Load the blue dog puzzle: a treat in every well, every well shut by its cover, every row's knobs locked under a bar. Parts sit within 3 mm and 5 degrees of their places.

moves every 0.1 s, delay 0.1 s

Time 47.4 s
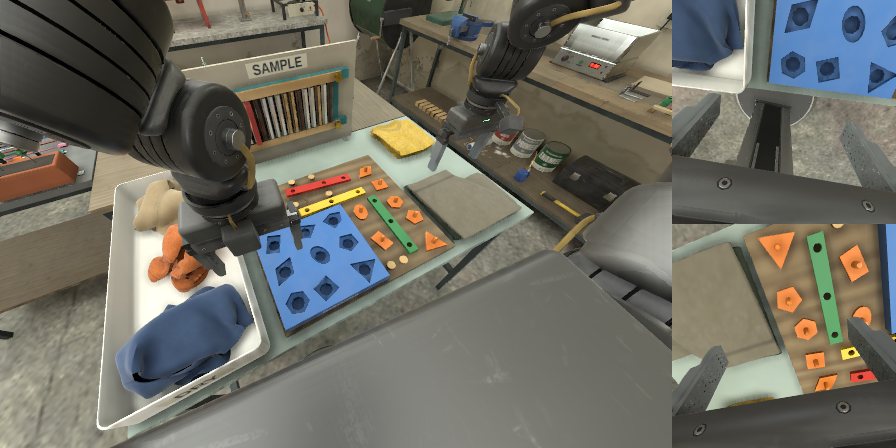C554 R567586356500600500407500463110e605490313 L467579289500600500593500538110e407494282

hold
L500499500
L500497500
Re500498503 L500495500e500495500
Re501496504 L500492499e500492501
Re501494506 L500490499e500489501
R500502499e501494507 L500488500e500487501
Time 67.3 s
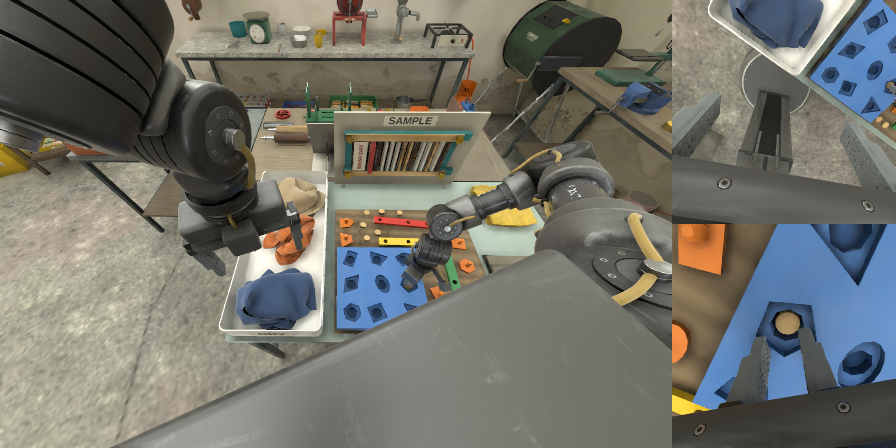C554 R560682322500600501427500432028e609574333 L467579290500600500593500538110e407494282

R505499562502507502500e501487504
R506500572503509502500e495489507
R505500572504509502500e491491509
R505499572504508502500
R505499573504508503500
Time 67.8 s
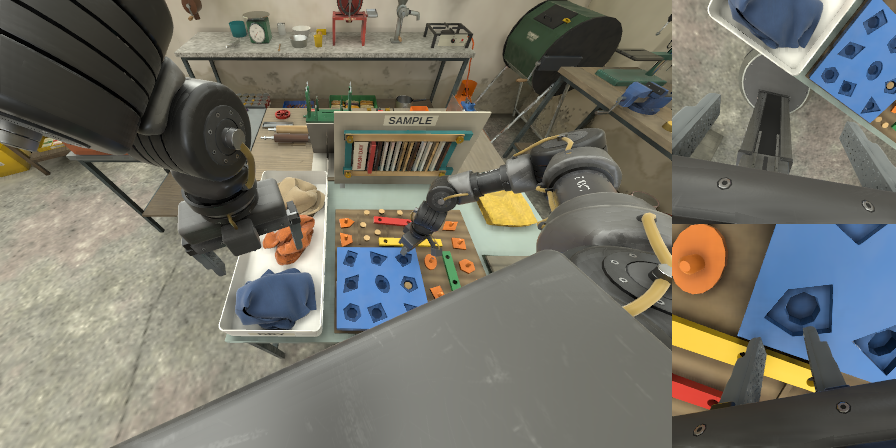C554 R563682353496600505419500442036e608569334 L467579289500600500593500538110e407494282

R506499573504509503500
R506500573505509502500
R506500573505508502500
R505500569504508501500e463508515
R504500555503507501500e464508514
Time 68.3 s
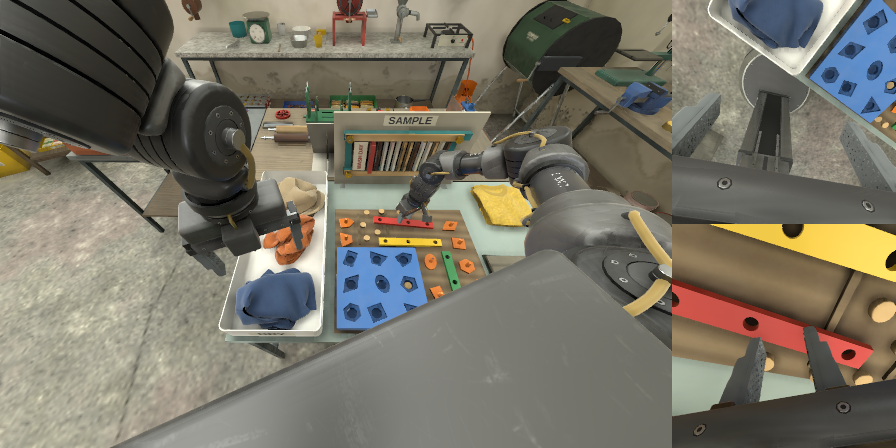C554 R566681389493599512411499454036e598571340 L467579289500600500593500538110e407494282

R502499538503505500500
R502500519502502500500
R501500506
hold
hold
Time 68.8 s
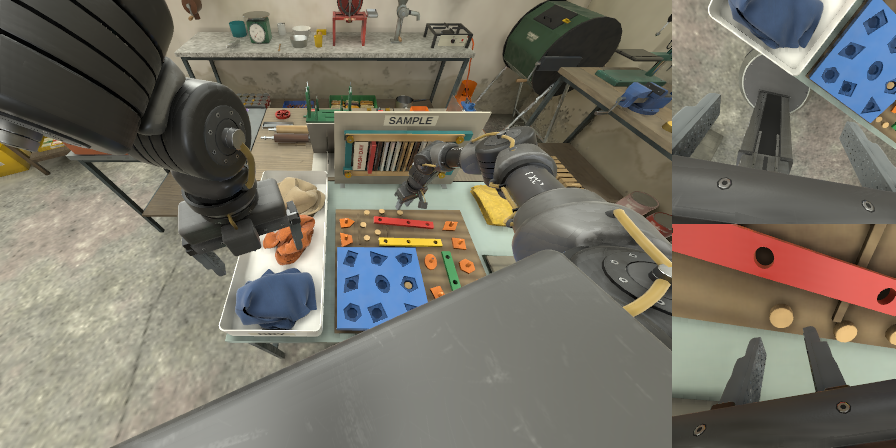C554 R567681402493599515409500459036e587574345 L467579290500600500593500538110e407494282

hold
R500509500
R501517499
R501524499
R500522500
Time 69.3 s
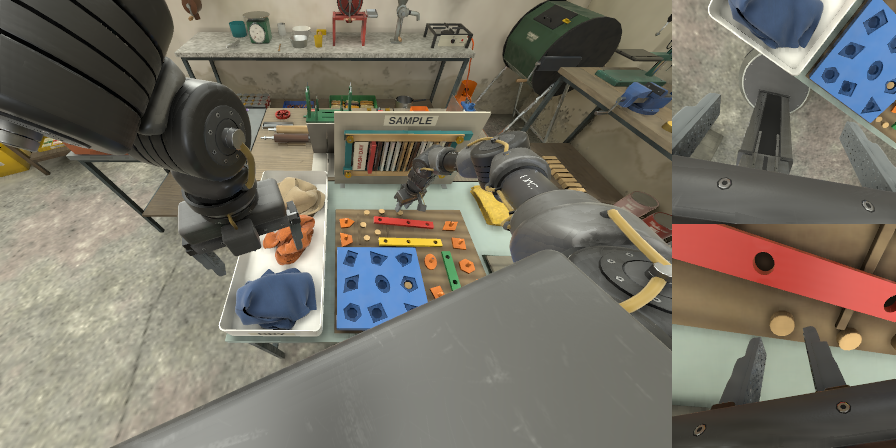C554 R567685402493599515409500459036e585576344 L467579290500600500593500538110e407494282

R499518500
R500511499501501500485
hold
hold
R500500500
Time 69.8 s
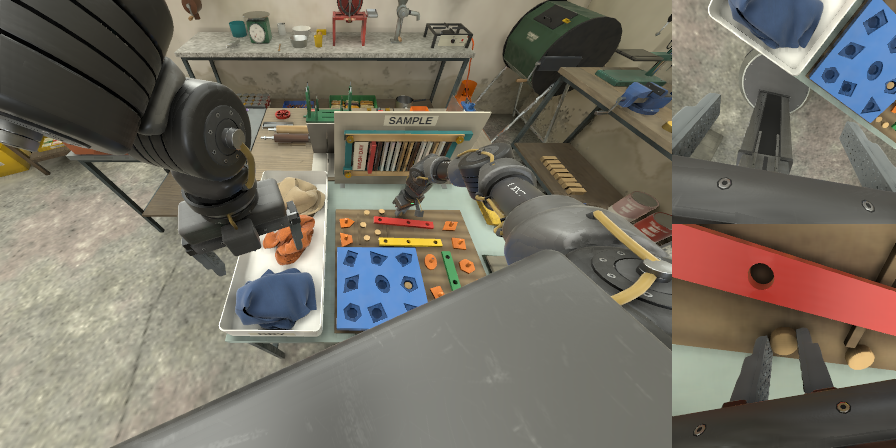C554 R567692402493598516409500460024e581583343 L467579290500600500593500538110e407494282

R500498500
R499488499
R499477494500499500500
R498472478
R496474460500498500500e544470491
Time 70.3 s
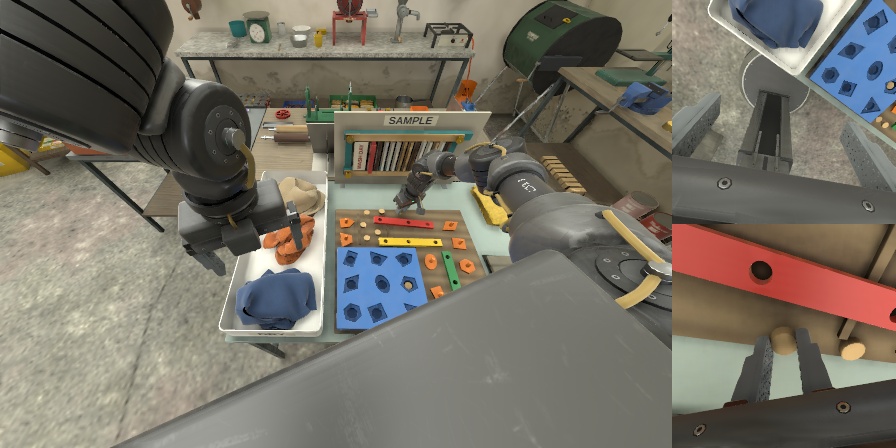C554 R567688401493598516409500459023e585579343 L467579289500600500593500538110e407494282

R494483442499498500500
R492493432499497500500
R491500426499497500500
R491501427500497500500e529497482
R491501427500497500500e523499484
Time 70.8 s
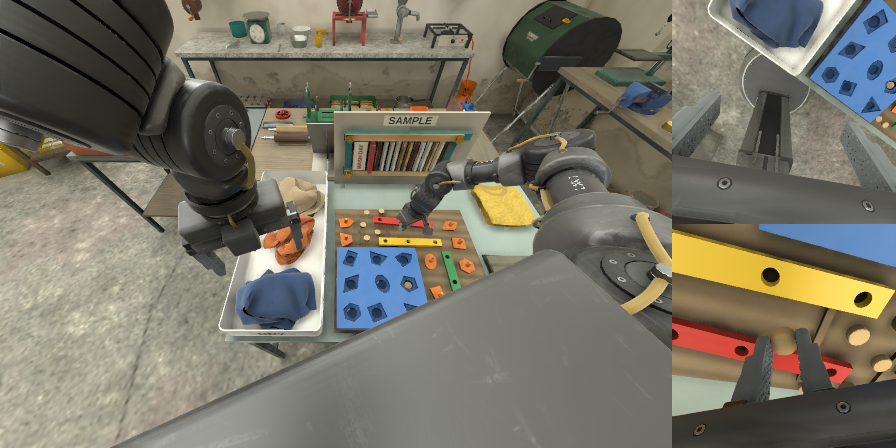C554 R563681371493598516410501455023e605570336 L467579290500600500593500538110e407494282

R492500430499497501500e518501486
R493500443499497501500
R495500462
R497500481
R499501493
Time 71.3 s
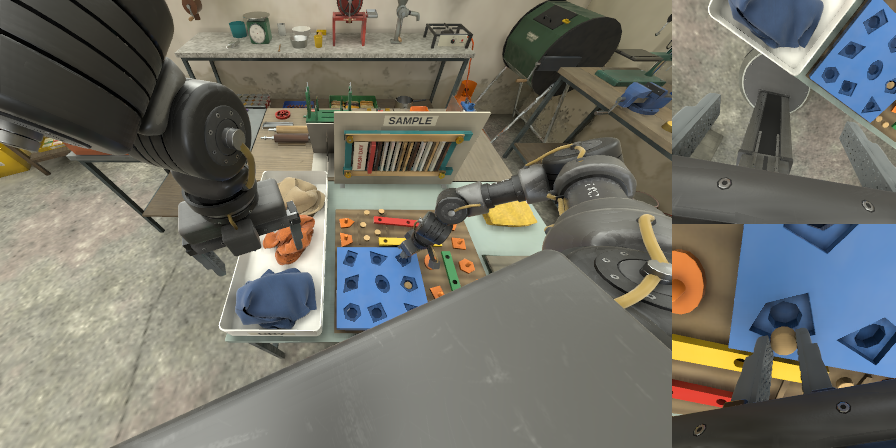C554 R560681344492598516412500452023e614571330 L467579290500600500593500538110e407494282

hold
hold
hold
R500507500
R500514500
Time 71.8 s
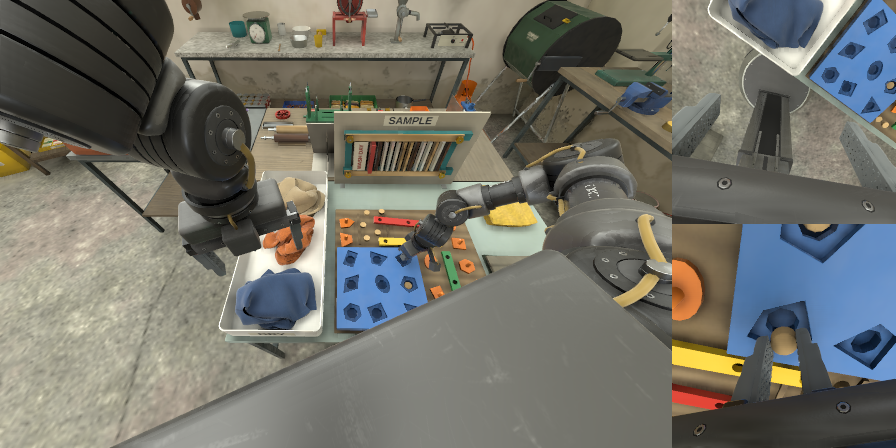C554 R560681343491598515412500452023e614571330 L467579290500600500593500538110e407494282

R500517500
R500513500
R500509500
R500505499500500500505
R500502500
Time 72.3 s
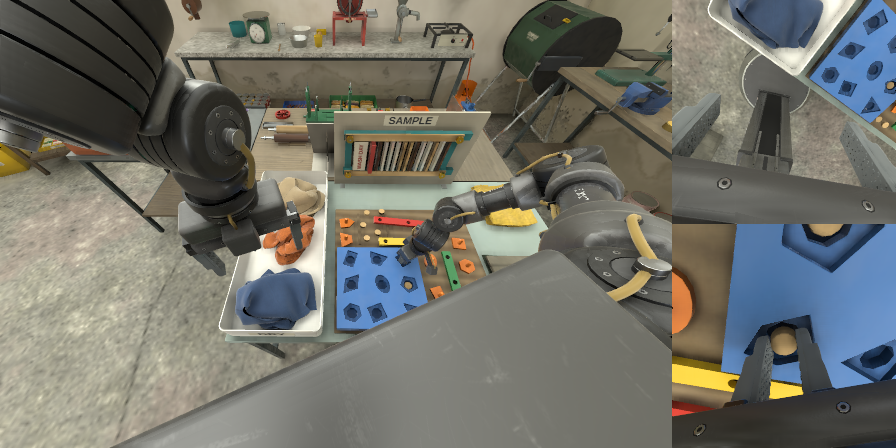C554 R560688343492598515412500452023e612575330 L467579289500600500593500538110e407494282

hold
hold
R500498500
R500490501
R499481504
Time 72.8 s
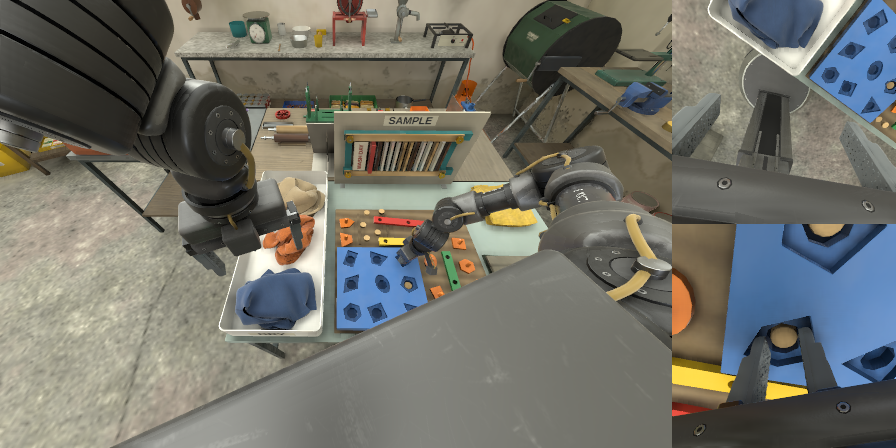C554 R560687343492598515412500452028e612575330 L467579289500600500593500538110e407494282

R496481517500499500500
R493488531500498500508
R489495547500498500500e480494517
R488499556500498499500e472496521
R486500562500497499500
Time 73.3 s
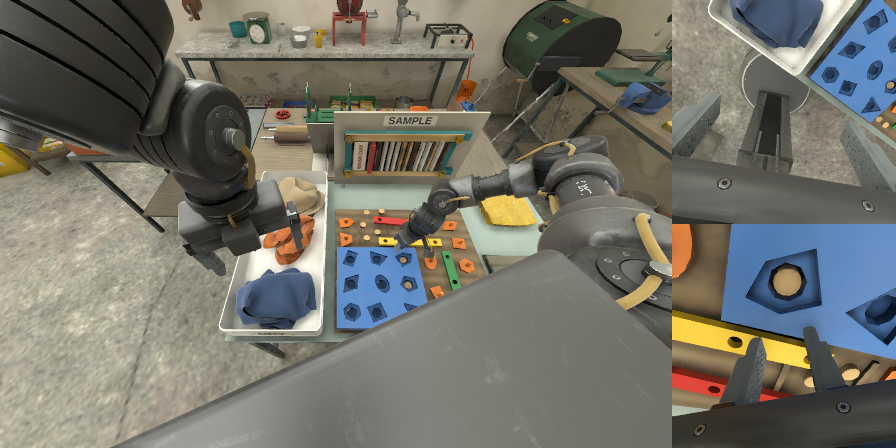C554 R557681357491598515413500450036e610571333 L467579290500600500593500538110e407494282

R487500561500497500500
R487499560500497500500
R487499560
R487499560500498500500e453505519
R488500558501498500500e450506517
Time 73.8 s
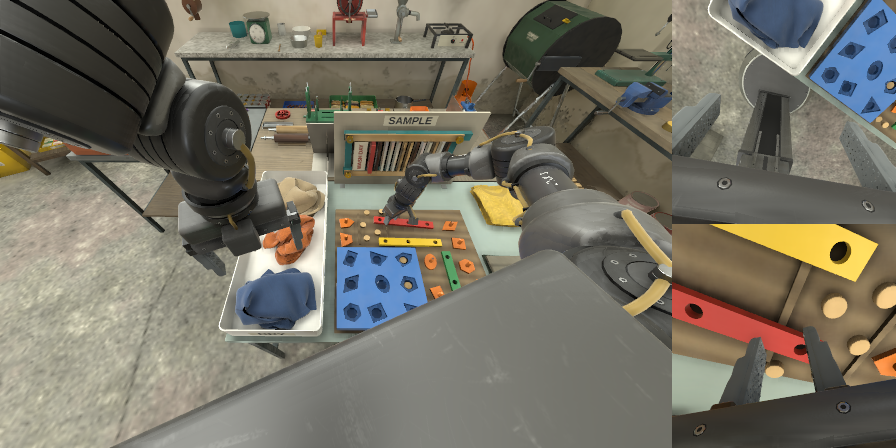C554 R551681387491599514416500446036e593572343 L467579290500600500593500538110e407494282

R490499548501498500500
R493500532
R498500516501499499500
hold
hold
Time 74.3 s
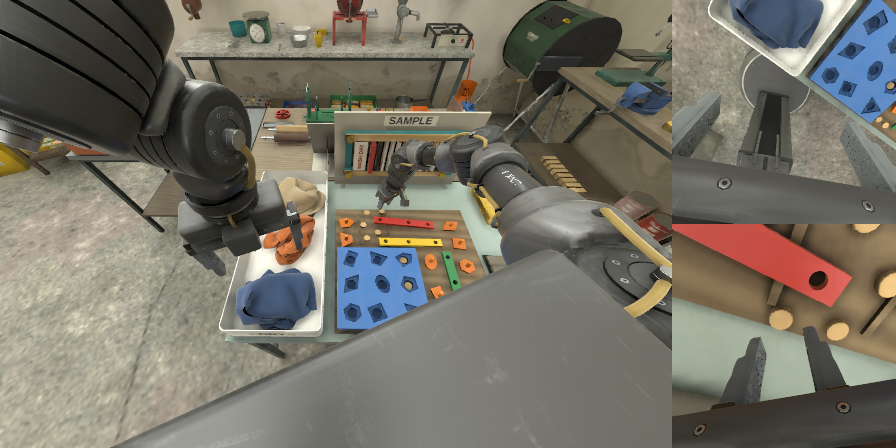C554 R548682404490599514417500444036e574576348 L467579289500600500593500538110e407494282

hold
hold
R499508500
R500516500
R500523499
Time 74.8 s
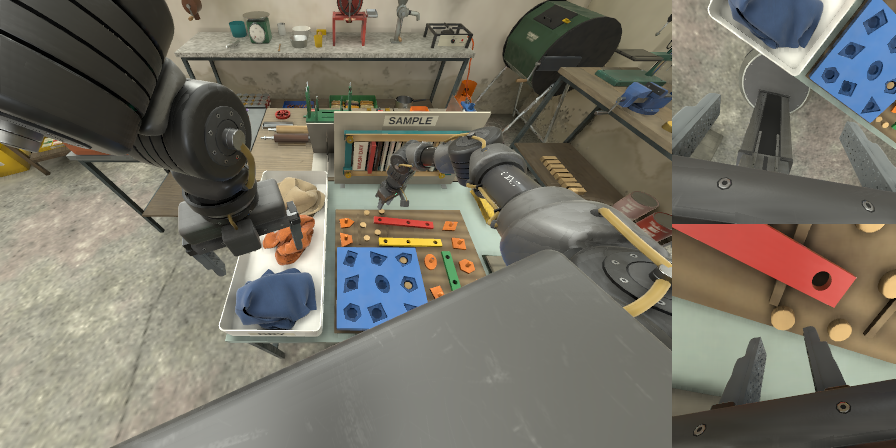C554 R547683404491598515417500444036e574576348 L467579290500600500593500538110e407494282

R500523500
R500518500
R500511500500501500485
R500505500
hold
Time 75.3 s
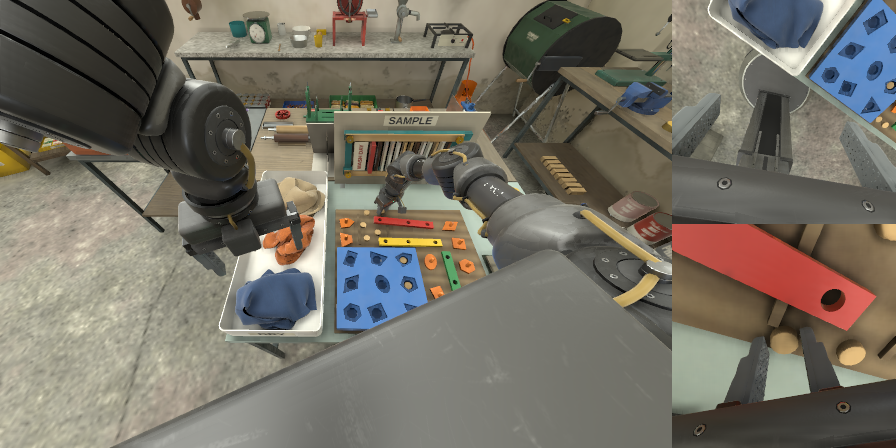C554 R548692404491599514417500444025e567584346 L467579289500600500593500538110e407494282

hold
R500498500
R500489498500499500500
R500477494500497500500
R498471479500492500500
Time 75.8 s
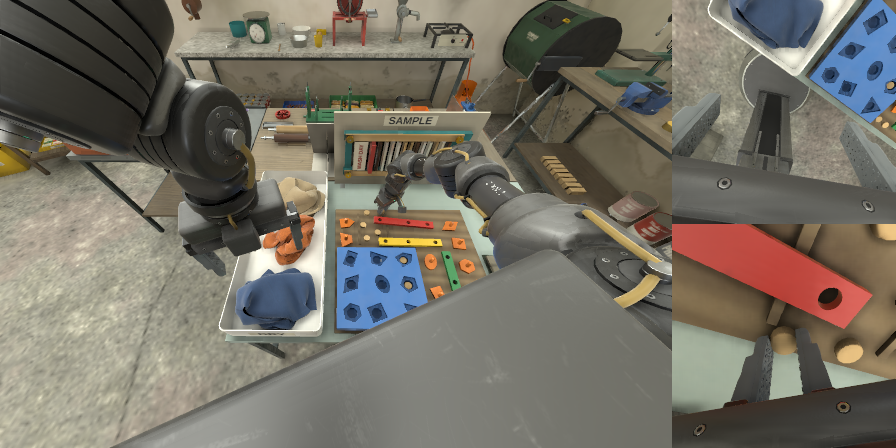C554 R547689403491599514417500444023e568584346 L467579289500600500593500538110e407494282

R495474461500485501500e546468499
R493483443500478501500e546473495
R492493433499474500500
R492499429499473500500
R491501429499472500500
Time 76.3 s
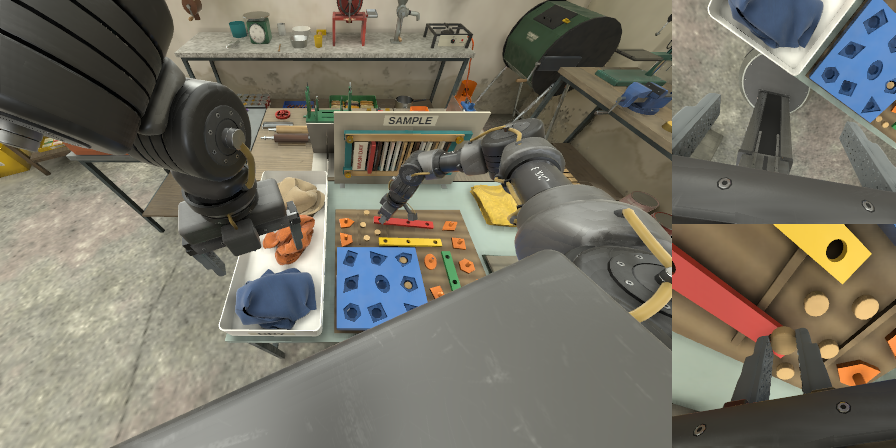C554 R544681381487598511438501421023e588570345 L467579290500600500593500538110e407494282

R491501429500473500500
R491501428499472500500e513499494
R491500428499472500500e508500496
R491500430499472500500
R491501429499473500500e507514493
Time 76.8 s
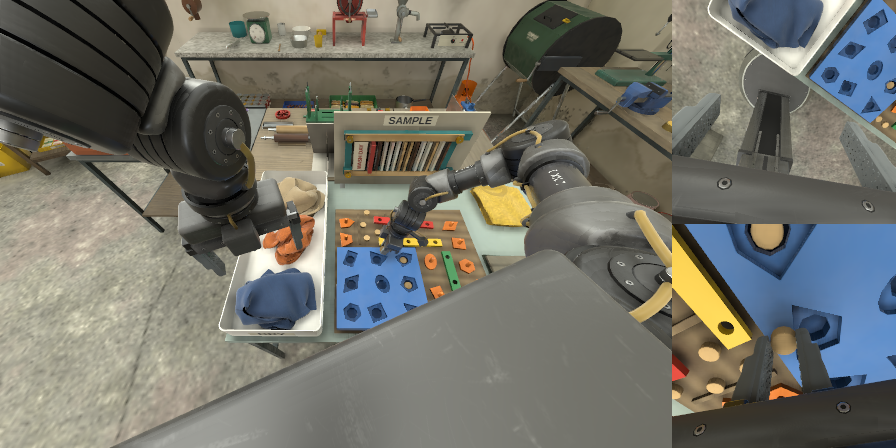C554 R540681346483599504481501402023e597569341 L467579290500600500593500538110e407494282

R492500434500475501500
R494500447500480501500
R495500463500485500500
R497500481
R499500493499497500500
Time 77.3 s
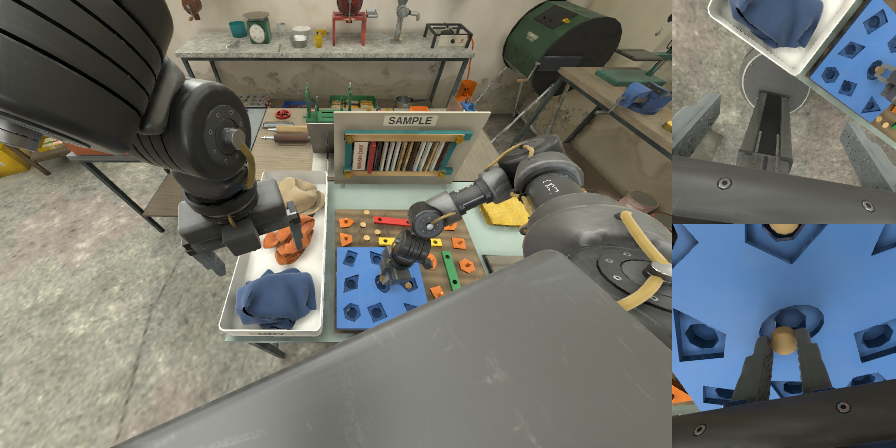C554 R537681320483598498516501401023e598575339 L467579290500600500593500538110e407494282

R500500500
hold
hold
R500507500
R500514500
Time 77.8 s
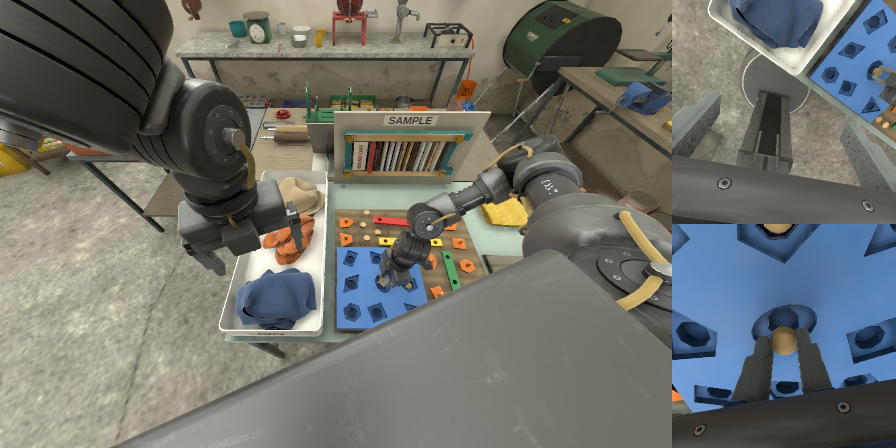C554 R537681320483598497516500401023e598576339 L467579290500600500593500538110e407494282

R500517499
R500514500
R500510500
R500506500500500500505
hold
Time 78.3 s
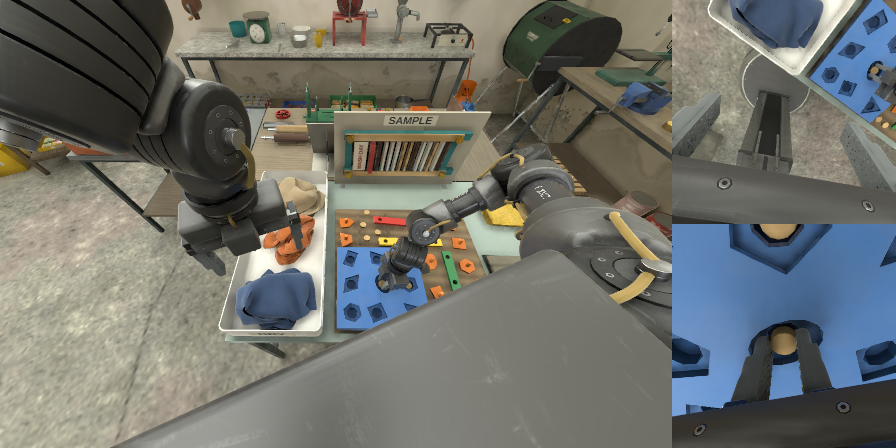C554 R537687320483598497516500401023e597580338 L467579289500600500593500538110e407494282

hold
hold
R500498500
R500490502500499500500
R500481506501495499500e498485506
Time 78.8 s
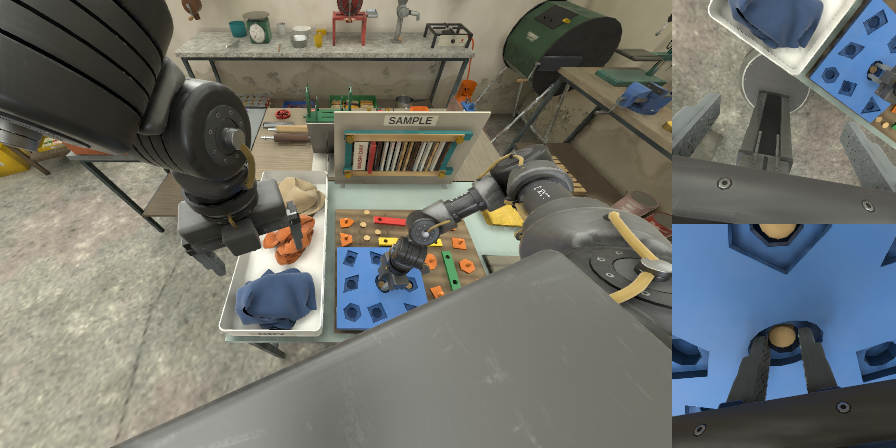C554 R537687320483598497516500401028e597580338 L467579290500600500593500538110e407494282

R501481522501483498500e493478511
R502489539501470496508e485477515
R502496556502459495500
R502498566503452495500e475487514
R504499569504449495500
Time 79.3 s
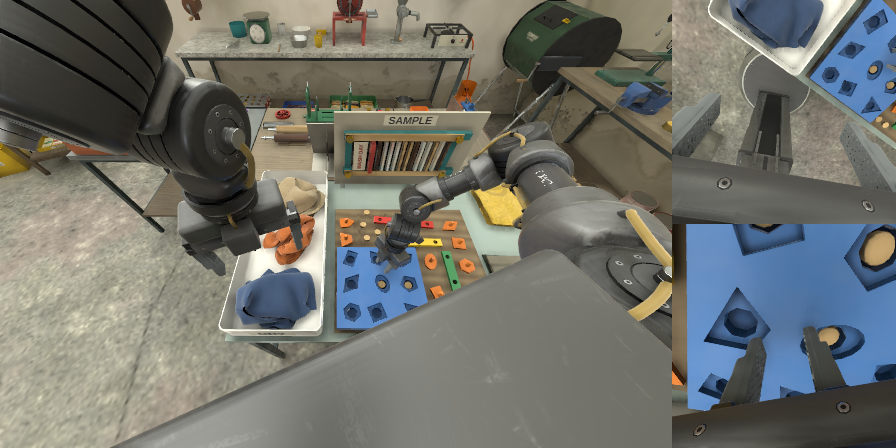C554 R538681336490599493557500418036e592571343 L467579290500600500593500538110e407494282

R504499570505448496500e472495511
R504500568506448497500e472495510
R503500565506450498500e475501507
R503500551505460499500e479501506
R502500537504472499500e486500503
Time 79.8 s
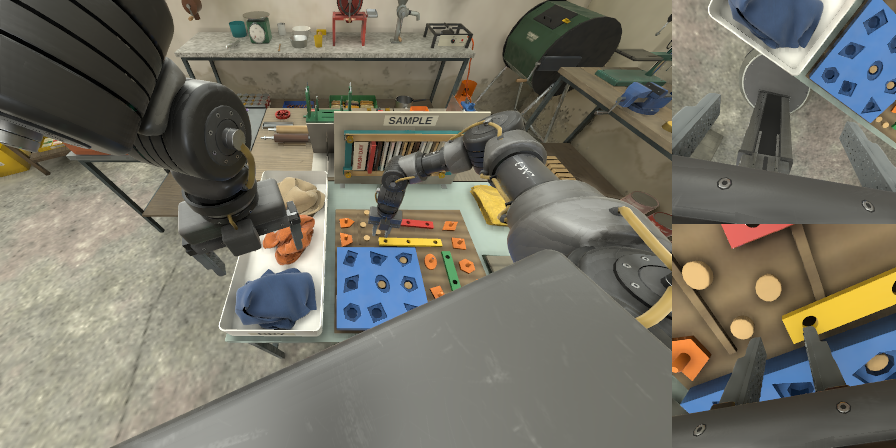C554 R540681369499600497599500488036e579569348 L467579289500600500593500538110e407494282

R501500519503485500500
hold
hold
hold
R500500500
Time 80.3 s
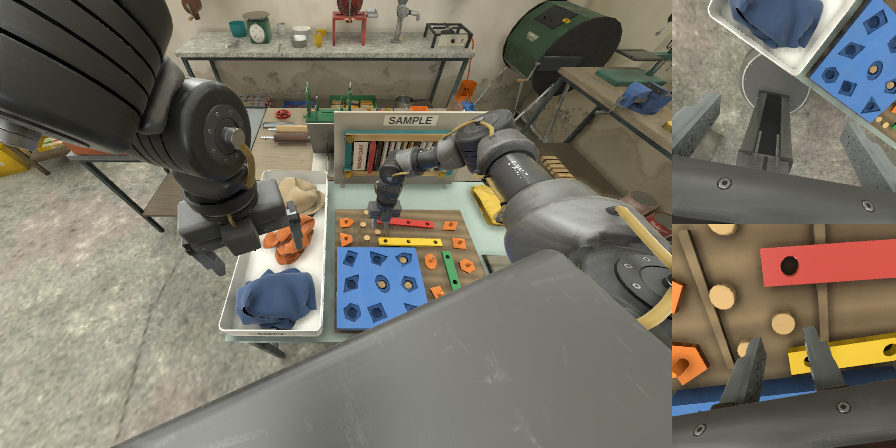C554 R540681376500600500600500507036e575568349 L467579290500600500593500538110e407494282

R500505500
R500513500
R500520500
R500523500
R500520500
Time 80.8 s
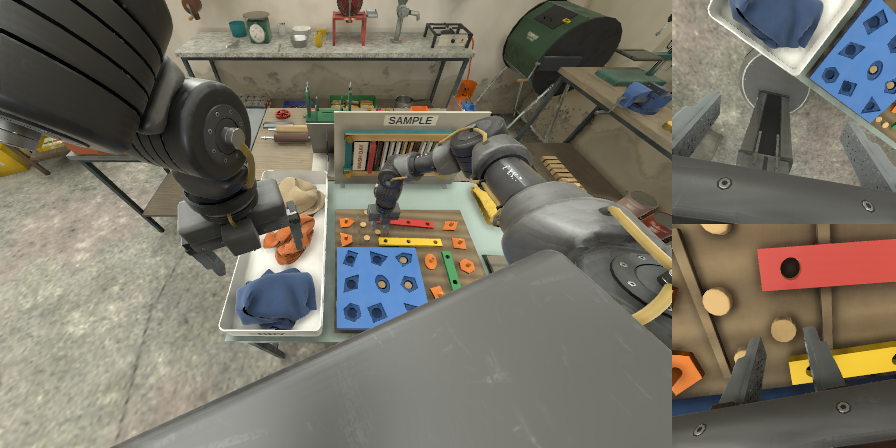C554 R540686376500600500600500507036e574572349 L467579290500600500593500538110e407494282

R499515499
R500508500
hold
hold
hold
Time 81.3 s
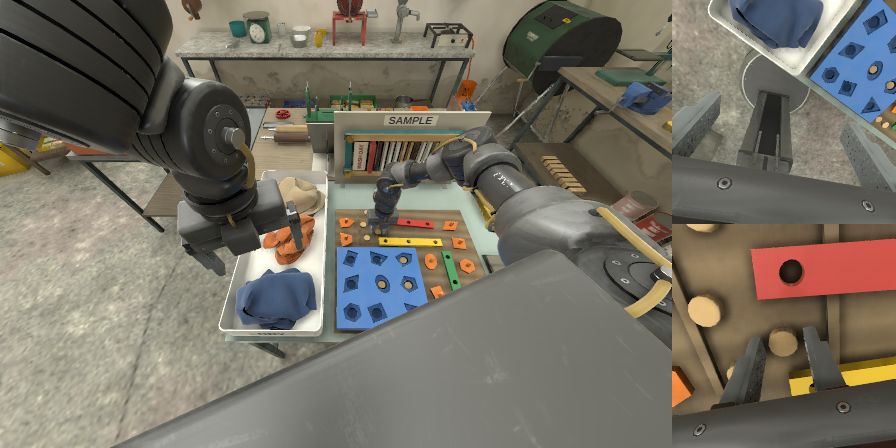C554 R540692376500600500600500507036e571577348 L467579290500600500593500538110e407494282

R500499500500500500486
hold
hold
hold
R500493499
R499482498
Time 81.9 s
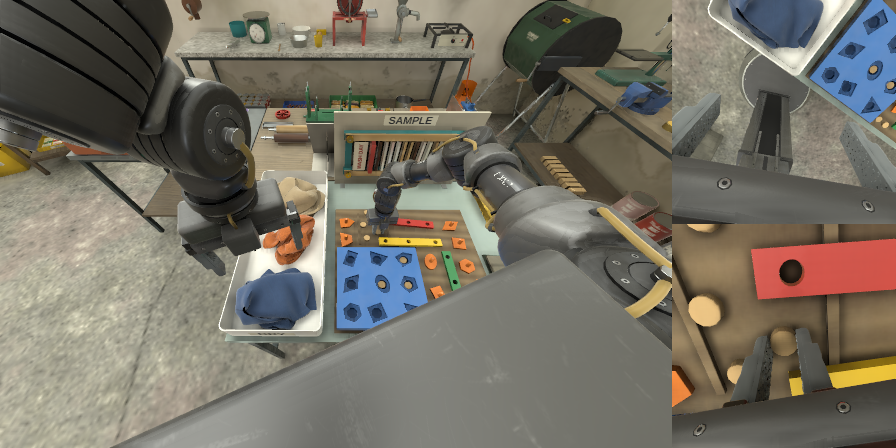C554 R540692376500600500600500507023e571576348 L467579290500600500593500538110e407494282

R498473490
R497472477
R495479463
R494489454e514493498
R493497448e508498498
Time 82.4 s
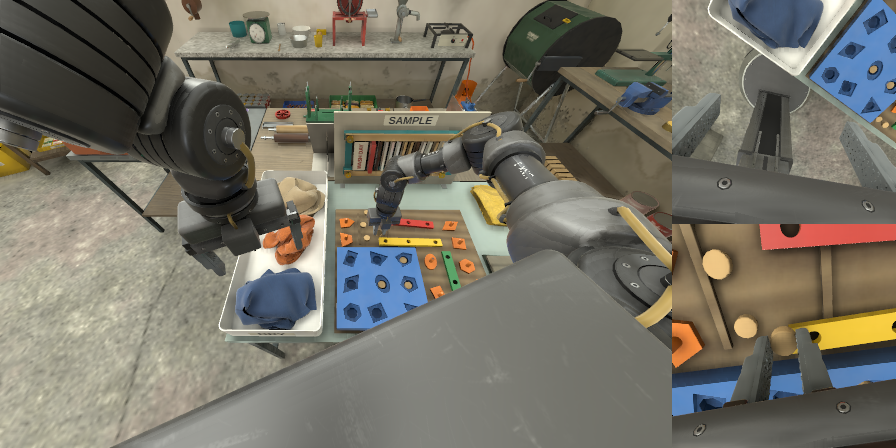C554 R539681366500600500600500507023e579569348 L467579290500600500593500538110e407494282

R492500447
R493501454
R495500465
R497500479
R499500490
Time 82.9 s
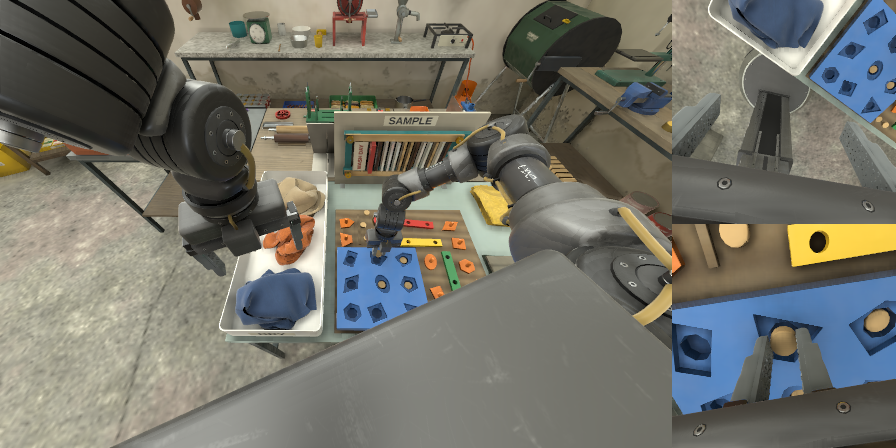C554 R536681345500600501600500507023e582570347 L467579290500600500593500538110e407494282

hold
hold
hold
R500508501
R500516501
R500518500500501499500
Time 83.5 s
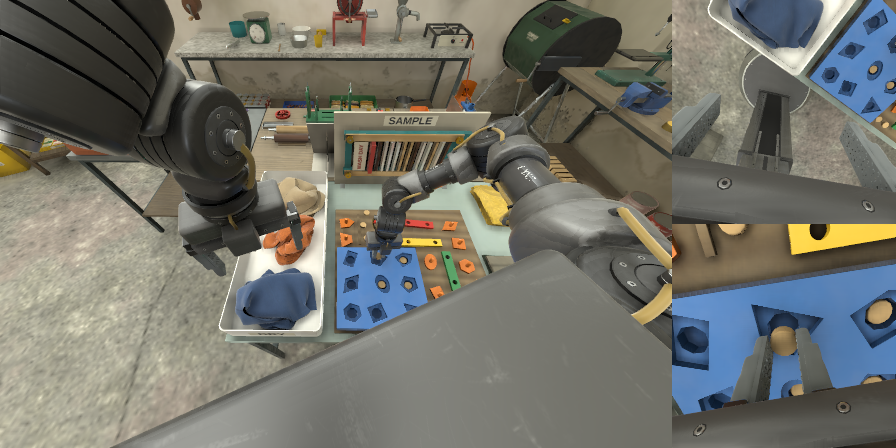C554 R535682344500600500600500507023e582571347 L467579290500600500593500538110e407494282

R500514500
R500509500
R500506500500500500505
hold
hold
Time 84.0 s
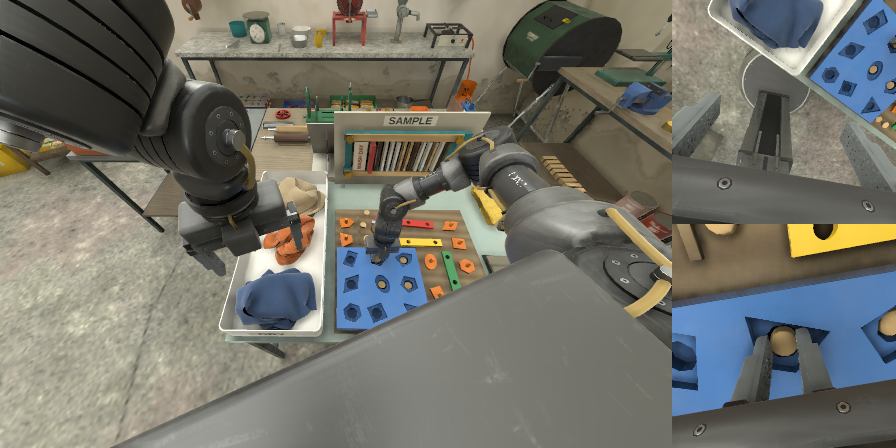C554 R535688344501600500600499506023e579576346 L467579289500600500593500538110e407494282

hold
R500498500
R500489500
R500480502500499500500
R499480511502494501500
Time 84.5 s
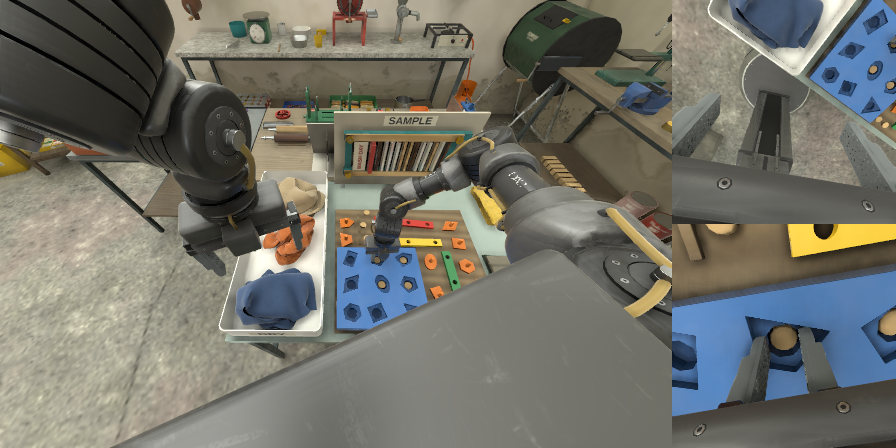C554 R535687344501600500600499506028e580575346 L467579289500600500593500538110e407494282

R499488522503488501508
R497495540506480501500e496489504
R495499553508473502500e495494503
R494500561509469503500e499497501
R495500562508468504500e500500500
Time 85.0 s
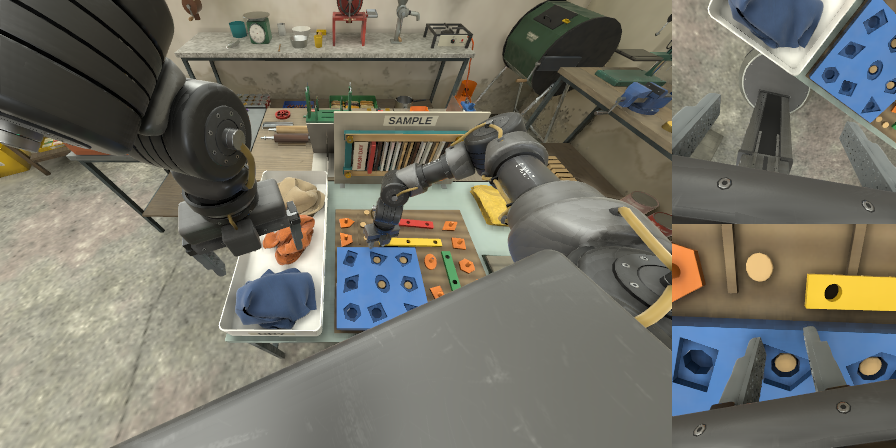C554 R534681358498600507595500530036e580569348 L467579290500600500593500538110e407494282

R496499562508467505500
R496499562508467506500e498505499
R495500561508468507500
R495501557506470508500
R495500547505475507500
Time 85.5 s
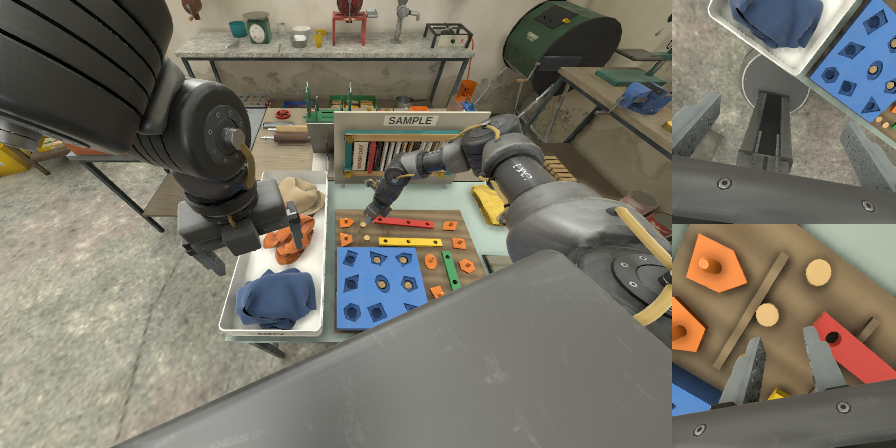C554 R532681385485598514569500572036e578571348 L467579290500600500593500538110e407494282

R497499533503483505500
R498500516502491502500
R500500505
hold
hold
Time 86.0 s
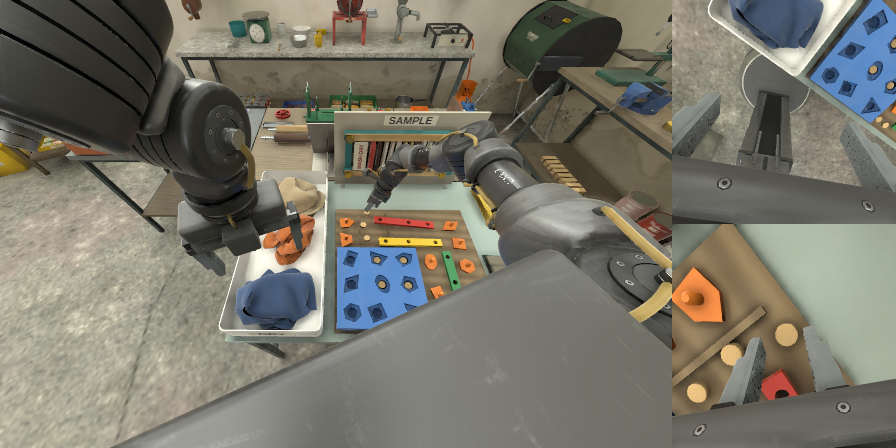C554 R531681402473595513544500590036e571574349 L467579289500600500593500538110e407494282

hold
R499508500
R499517500
R499523499
R501523500
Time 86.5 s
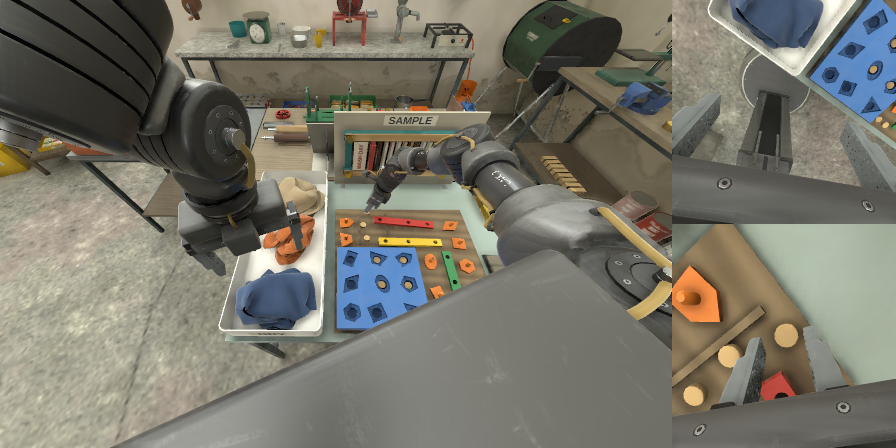C554 R531684402473595513544500590036e569576348 L467579290500600500593500538110e407494282

R500517500
R500511500
R500505499
hold
hold
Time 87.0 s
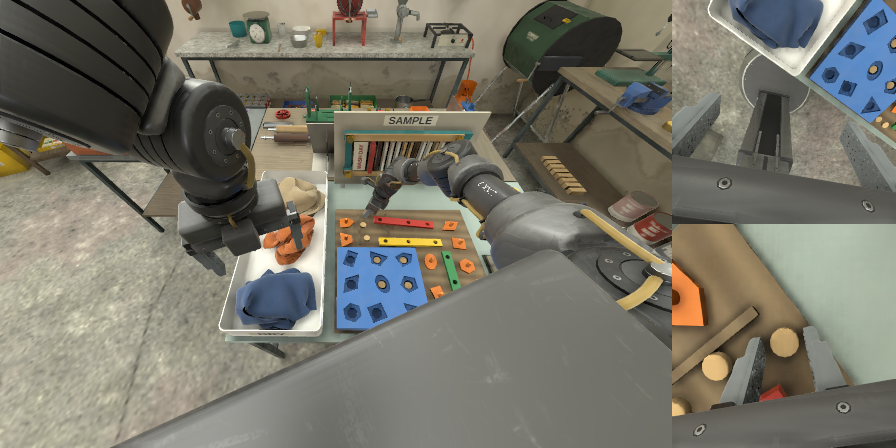C554 R531692402473595513544500590036e565583346 L467579289500600500593500538110e407494282

R500500500500500501485
hold
hold
hold
R500497500
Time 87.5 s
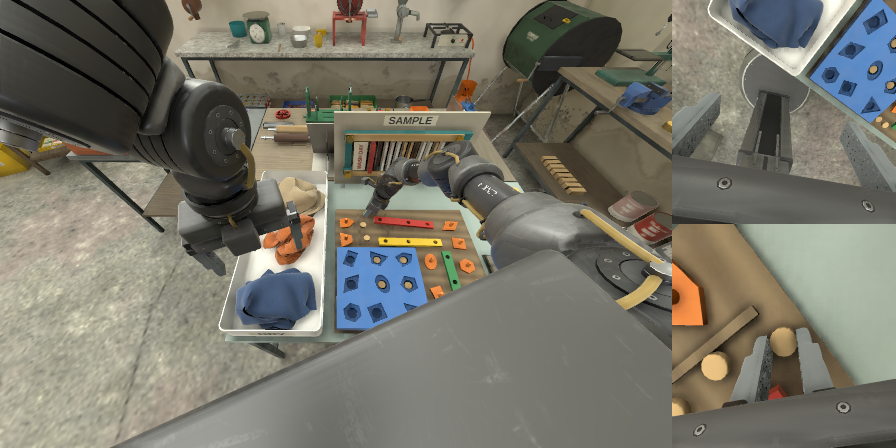C554 R531692402472595513544500590024e565584346 L467579289500600500593500538110e407494282

R499488499
R498476495
R494470483
R490473467
R484483453
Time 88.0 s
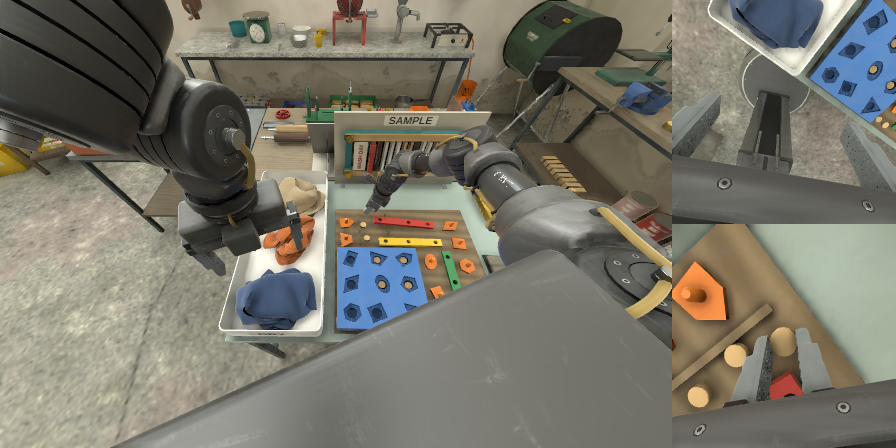C554 R529683398472595514544500590023e571576348 L467579289500600500593500538110e407494282

R481492445
R480499442
R479500441e508498498
R479500442
R479500441
